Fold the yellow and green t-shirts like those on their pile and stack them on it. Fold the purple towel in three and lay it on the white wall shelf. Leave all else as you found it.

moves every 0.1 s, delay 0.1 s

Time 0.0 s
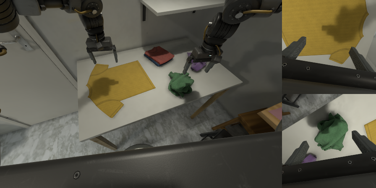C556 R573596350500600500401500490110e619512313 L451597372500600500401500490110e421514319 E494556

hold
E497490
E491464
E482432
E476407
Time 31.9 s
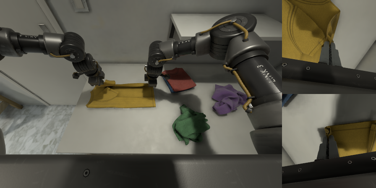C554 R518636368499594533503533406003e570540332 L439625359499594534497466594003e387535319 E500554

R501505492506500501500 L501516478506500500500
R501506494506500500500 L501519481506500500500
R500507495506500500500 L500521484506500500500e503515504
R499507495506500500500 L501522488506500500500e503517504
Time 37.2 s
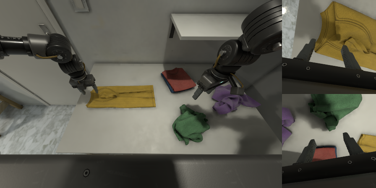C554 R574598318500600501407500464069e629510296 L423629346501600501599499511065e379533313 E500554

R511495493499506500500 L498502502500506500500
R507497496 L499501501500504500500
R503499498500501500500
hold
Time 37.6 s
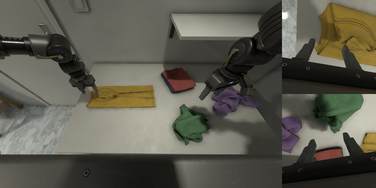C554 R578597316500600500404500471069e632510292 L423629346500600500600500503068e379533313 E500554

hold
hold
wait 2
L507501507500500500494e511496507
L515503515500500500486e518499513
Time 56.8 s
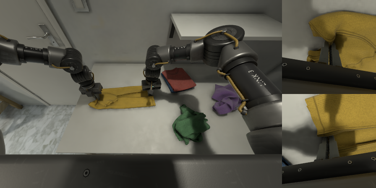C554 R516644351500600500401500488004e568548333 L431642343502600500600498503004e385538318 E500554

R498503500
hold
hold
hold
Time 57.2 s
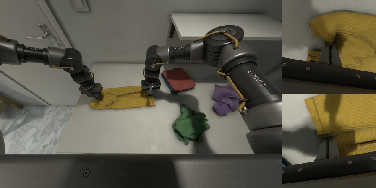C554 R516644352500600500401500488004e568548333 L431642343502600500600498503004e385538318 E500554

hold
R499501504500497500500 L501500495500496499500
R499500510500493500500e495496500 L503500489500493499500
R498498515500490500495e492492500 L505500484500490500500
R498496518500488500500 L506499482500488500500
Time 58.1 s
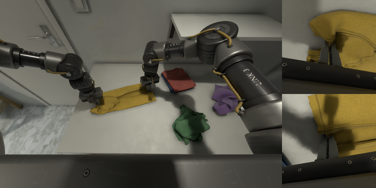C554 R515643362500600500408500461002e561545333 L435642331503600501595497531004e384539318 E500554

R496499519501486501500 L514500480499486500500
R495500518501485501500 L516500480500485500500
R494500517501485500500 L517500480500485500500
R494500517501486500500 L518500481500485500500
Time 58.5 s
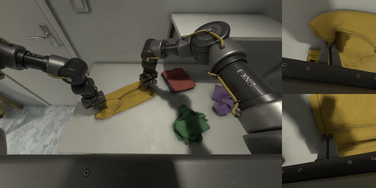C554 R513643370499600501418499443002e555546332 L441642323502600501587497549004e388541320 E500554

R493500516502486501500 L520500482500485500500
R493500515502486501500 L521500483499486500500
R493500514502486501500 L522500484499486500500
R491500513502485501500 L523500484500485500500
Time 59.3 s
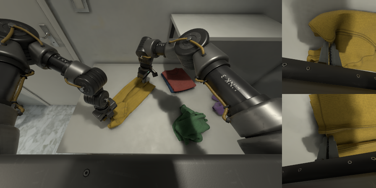C554 R506643381495600504447501415002e543550330 L459642310501600502560497580004e411542330 E500554

R490500508502486501500e488508496 L527500488500485499500
R490499507502486501500 L527499490500486500500
R490500507503486501500 L528500491500486500500e541496505
R489500506503486501500 L528500492500486500500e539497503
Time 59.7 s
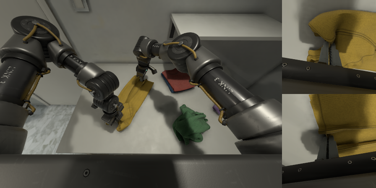C554 R502642385493600506466503406002e538552329 L471642305501600503543497590004e427541333 E500554

R490500505503487501500 L527500492500486500500
R489500504503487501500 L527500492499487500500
R489500503503488501500 L527500494500487500500
R490500501503487501500e497503499 L528500495500487499500
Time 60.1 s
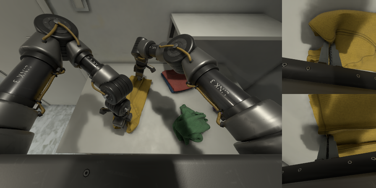C554 R497642386490599508486507401002e536553328 L483642302500600503523497597004e441541333 E500554

R491500500503488501500 L527500496500487499500
R491500500504488501500 L526500497500488500500
R492500500503490501500 L523500499500490500500
R494500500502492500500 L517500499500492500500
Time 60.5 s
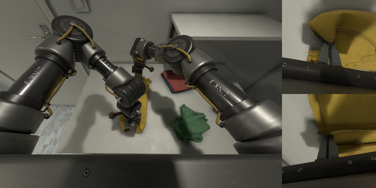C554 R494642386487599511500511401002e536553328 L492642301500600503508497600004e452542332 E500554

R496500500501496500500 L509500499
hold
hold
hold
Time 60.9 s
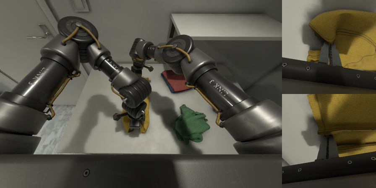C554 R493643386487599511503512401002e535553328 L495642301500600503505497600004e454542332 E500554

R501500501501500500510 L500500498500500500510
R501500502501500500509 L500500496500499500520
R500500503502500500500 L501500495
R500500503502500500507 L501500494500500500519
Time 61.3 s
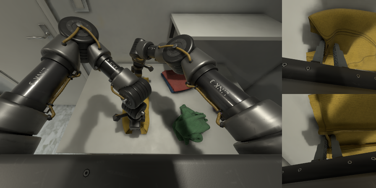C554 R493643387487598513503513401011e535553328 L495642299500600503504497600024e455542332 E500554

R500500503502500500500 L500500493
R500499504502500500516 L500500492500500500519
R499500504502499500500 L500500492
R500500504502499500506e501504499 L500499492500500500512
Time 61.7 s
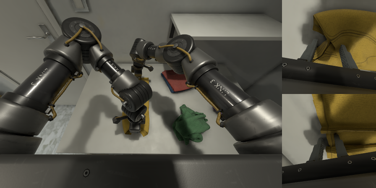C554 R493642389487598516504516401033e535553328 L495642296500600503504497600064e457543331 E500554

R500500503502500500500e501503501 L500499492
R500500503502501500503e501502500 L501500493
R500499503 L501499494
R500498502501500500500 L500497496
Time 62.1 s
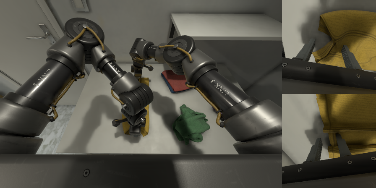C554 R493642390487598518503518402036e536554328 L495642294500600503504497600067e459543331 E500554

R500489501 L500487497
R500479501500500500504 L500478498500500500503
R500474500 L500476497e500474496
R501475497 L498480497
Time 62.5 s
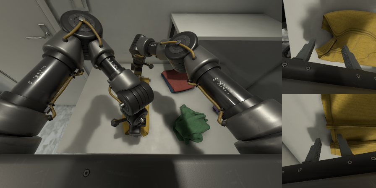C554 R493634390487598518503519402040e537549329 L495633292500600503504497600070e459535330 E500554

R506478488498500500500 L495486498499499500497
R512481477496500500504 L491492500497498500494
R518483465494501499500 L487495500496497499500
R522484455493501498500 L484496501496497499496
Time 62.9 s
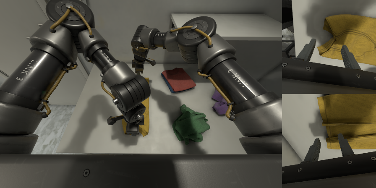C554 R497627382488598514503514401044e548539330 L492630292501600500502500600064e454532330 E500554

R523487449493501498500 L483497501496497499500
R522490448493500499500e540483501 L484498500496497500500
R520495450494500500500e535489500 L486499500
R517498452496500500500e531493499 L488500500499499499495
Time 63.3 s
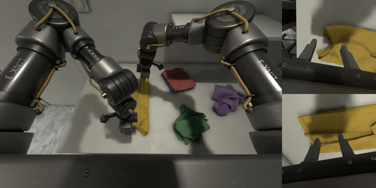C554 R506623361489599506502506400044e565533331 L485629292502600495498505600060e444532332 E500554

R516501453497500500500e528498499 L489500500499500498500
R514501453497500500500e525497498 L490500499
R513501452497500501500 L490500500499500499500
R513502451 L490500499499500499496
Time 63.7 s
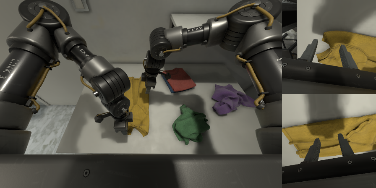C554 R512623342488599503502503400044e576531330 L481629292504600494498506600055e437533332 E500554

R512502452498500501500 L492500500
R509502452498500501500 L493500500500500499500
R506502454497500501500 L495500500
R503503455497500501500e500501501 L496500499500500499497
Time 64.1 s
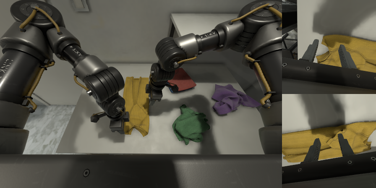C554 R515623323487599501502502400044e580532330 L478629292505600493498507600051e432533332 E500554

R501506456497500501500e494502502
R499508456497500501500 L500501500
R497510456497500501500 L500502501
R497512458497500501500 L500503501
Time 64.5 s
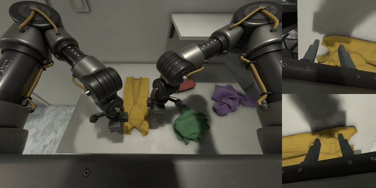C554 R515627305485599498502498400044e576535331 L477630292506600493498507600048e432534332 E500554

R497511464497500500500 L500502500
R497509472497500500500 L500502499500500500497
R498505485
hold
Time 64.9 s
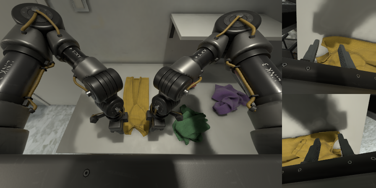C554 R514630293485599495502495400044e568539332 L477631292506600493498507600045e432535332 E500554

hold
R500500500
hold
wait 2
R496506498502500501500 L502506499502500500500
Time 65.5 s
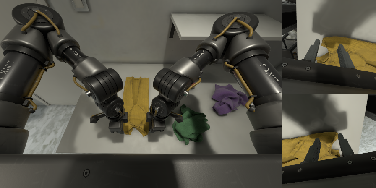C554 R514630293485599494502495400044e568539332 L477630292506600493498507600045e432535332 E500554

R492514495504500501500 L504514497505500500500
R489519493505499501500 L505520496506500499500e527516502
R488520493505500501500 L505521496506500499500e529514501
R491517495 L504517497504500499500e524511499
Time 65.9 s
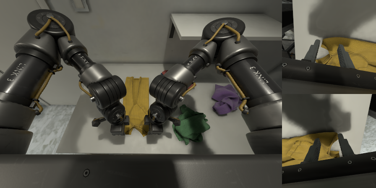C554 R510636291483599500502500400044e558546333 L479636291507600499498501600045e441540333 E500554

R496513497502500501500 L502513498503500500500e515511500
R499509499 L501510499e505512501
R500508500 L500508499e501509501
R500506500 L500506500
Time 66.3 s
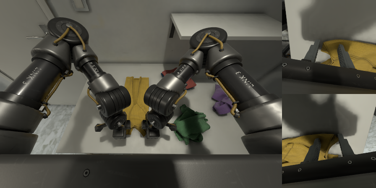C554 R508642290482598502502503400044e556551333 L480642290507600503498497600045e445545333 E500554

R500506500 L500505500
R500504500 L500504500
R500503500 L500503500
hold
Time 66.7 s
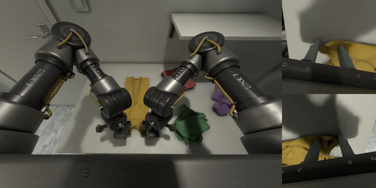C554 R509643290482598502502503400044e556552333 L480643291507600503498497600045e445546333 E500554

hold
L500502500
R500502500499500500493 L500502500499500500493
R500502501 L500502501
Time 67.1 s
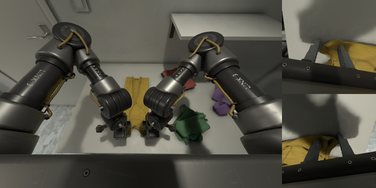C554 R509643291482598503502503400044e556552333 L480644291507600504498497600045e446546333 E500554

R499502502499500500493 L500502502499500500490
R499502502 L500502502
R500502502499500500494 L500502502499500499493
R500502503 L500502503
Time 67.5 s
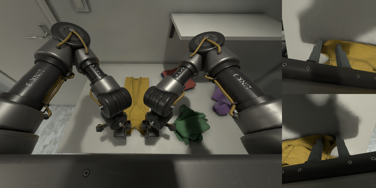C554 R508643291482598503502503400027e557552333 L480643292507600503498497600027e444546334 E500554

R500502503499500500495 L499503503499499500495
R500502503 L499503503
R500503503500500500494 L500502503500500500494
R500503504 L500503503
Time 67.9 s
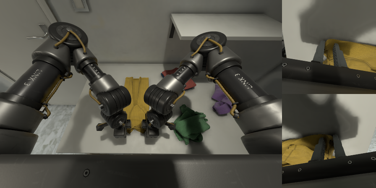C554 R508643292482598502502503400016e558552333 L480643293507600503498497600016e442546334 E500554

R500503503500500499494 L499503503499500500494
R500503504
R500503503499500500497 L500503503499500500497
R500503504 L500503504500500500500
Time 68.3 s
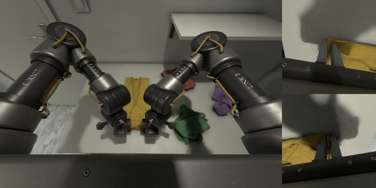C554 R508643294483598503502503400008e559552333 L480643294507600503498497600007e441546334 E500554

R500503503
R500503504 L499503504
hold
hold
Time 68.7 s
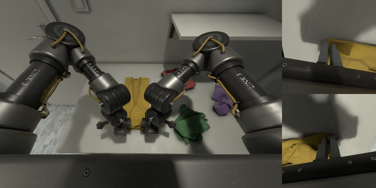C554 R508643295482598502502503400007e560552333 L480643295507600503498497600007e440546334 E500554

hold
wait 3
R501494505e501490501 L499494504
R502485508e505481500 L498485508499500500500
R502476510499500499500e508472499 L498476510499500499495
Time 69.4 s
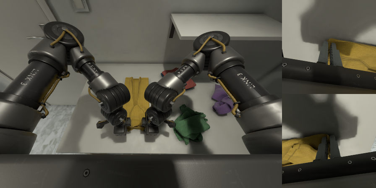C554 R509641295483598502502503400007e561548333 L479642295507600503498497600006e438543334 E500554

R502471511499500499495 L498471511
R502469513 L498469512499500500500
R503470515499500500500 L497470514499500500500
R503471518498500499500 L497471518
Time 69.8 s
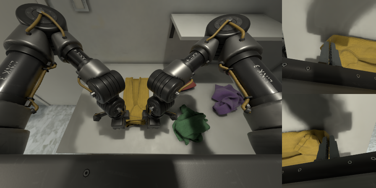C554 R510630300483599501502502400004e567536332 L479630300508600501498499600004e430531332 E500554

R502472522 L497472521499500499500
R502473524499500499500 L497473524498500499500
R502475526 L498475525
R501477528499500500500 L499477527e481482491
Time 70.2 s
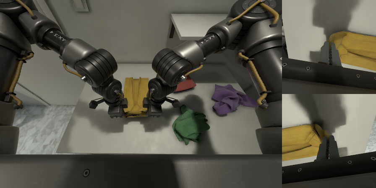C554 R511618309484599499502499400004e576527329 L478619309509600499498501600004e419522328 E500554

R501480530499500499500 L500479529499500500500e486484491
R500483532499500499500 L500483532e489488493
R499485533 L499486533499500499500
R499489534499500499500 L499489534
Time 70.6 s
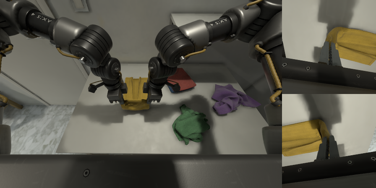C554 R511610322485599497502498400004e579523328 L477610321510600498498502600004e414516325 E500554

R500492535e498494498 L499492534499500500500
R500495535e496495499 L500495534499500500500
R500497536500500500500 L500497535
R500500536499500499500 L500500536499500499500
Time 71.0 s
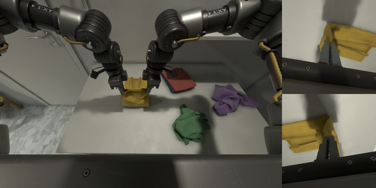C554 R510607336486599496503496400004e578521327 L477607335511599496498504600004e414517325 E500554

R500504536 L499504535
R500507536499500499500 L499506535
R500509535 L499508535500499500500
R500510534 L500511534e515508506
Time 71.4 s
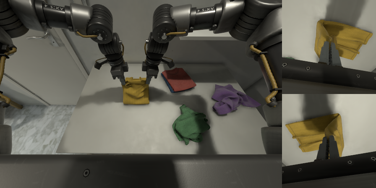C554 R511609353487599494503494400004e572524329 L477609352511599495498506600004e418520327 E500554

R500513533500501499500 L500513533499500499500e517509506
R499516533499500499500 L500516532
R499519531 L499519530
R500521530 L499521529500500500500
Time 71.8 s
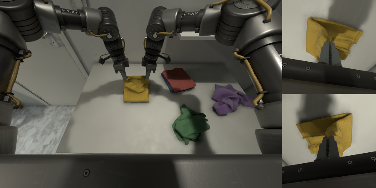C554 R510615366488599492503492400004e563529330 L477615365512599493498507600004e425525330 E500554

R500523528500501499500 L500523528499500499500
R500525525499501499500 L501525525
R500527522499500499500 L500527522499500500500
R500529519499500499500 L499528519
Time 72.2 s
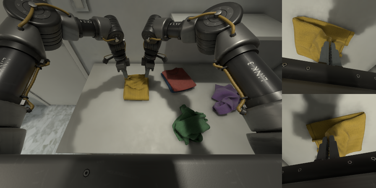C554 R510624376488599491502491400004e550539331 L477624374513599492498509600003e434535332 E500554

R500529517e470530496 L500528516499499499500
R500526513500500499500e474528494 L500525512
R500520510e480524495 L500520509
R500512505e489515498 L500512505
